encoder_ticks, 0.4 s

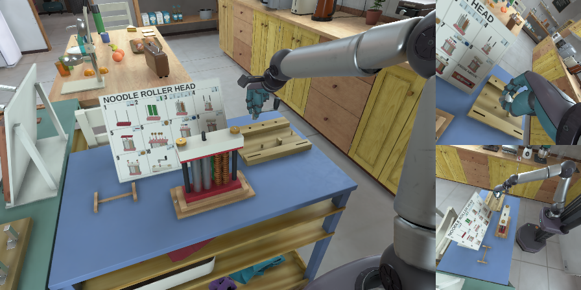R joints 15 25 19 89 -20 28 14, 650 4 203, 5 -2 -100, 100 -1 5, 11, tips 15 33 124, 24 58 125, 5 61 125, -10 41 59, -21 38 54. Torso joints 606. Base. Camera -16 361 645, 75 -25 -61, -34 -94 -3
2219,2332,2267,3061,1823,2367,2209,11,15,33,124,24,58,125,5,61,125,-10,41,59,-21,38,54,606,0,0,2048

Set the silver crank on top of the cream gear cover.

2031,2226,2218,3095,1719,2475,2403,0,17,53,117,22,48,122,5,51,121,-10,41,58,-20,38,54,606,0,0,2048
